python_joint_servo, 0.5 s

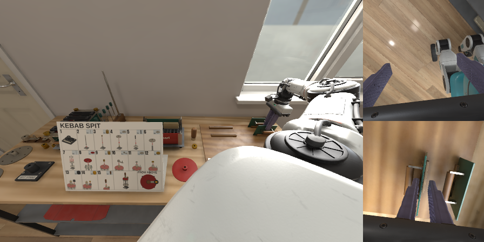R joints 79 105 -108 37 -65 76 -110, 59 -830 84, 0 0 -100, 61 -79 0, 19. L joints 12 127 26 129 -37 92 -135, 248 279 365, 0 0 -100, 0 -100 0, 128. Torso joints 338. Base. Head -52 38. Camera 123 -68 560, 49 -62 -61, -79 -61 0
right.servo_j([1.384, 1.839, -1.886, 0.640, -1.130, 1.321, -1.915])
right.gripper.move(0.019)
left.servo_j([0.208, 2.225, 0.452, 2.251, -0.654, 1.604, -2.357])
left.gripper.move(0.128)
torso.move(0.338)
base.move(0.000, 0.000, 0.000)
head.move(-0.909, 0.658)

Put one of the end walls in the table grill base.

right.servo_j([1.372, 1.843, -1.861, 0.642, -1.139, 1.331, -1.914])
right.gripper.move(0.000)
left.servo_j([0.209, 2.223, 0.451, 2.252, -0.655, 1.604, -2.357])
